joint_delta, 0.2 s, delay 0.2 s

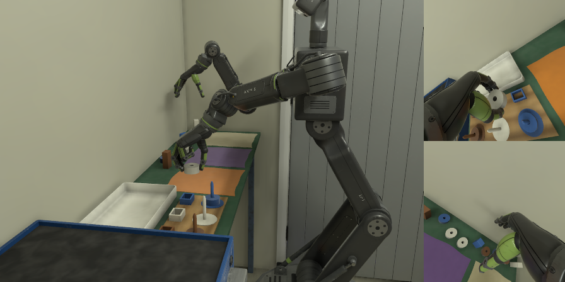R joints 53 10 -15 103 15 -115 18, 551 -173 258, 0 0 -100, 100 0 0, 96, tips 15 -12 123, 21 106 124, 4 106 125, -13 107 122, -28 104 102. L joints 16 99 -32 123 57 -45 54, 407 418 139, 0 1 -100, -99 -13 -1, 41, tips 15 -17 124, 24 -72 125, 6 -73 126, -10 -43 56, -22 -42 51. Torso joints 477. Base. Camera 135 1478 532, 18 -94 -28, -98 -18 -2

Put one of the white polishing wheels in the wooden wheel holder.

R502500499498500500500500 L521634328468508710509485t501488498i499507499m500506497r500500500l500500500 T499 B500500500
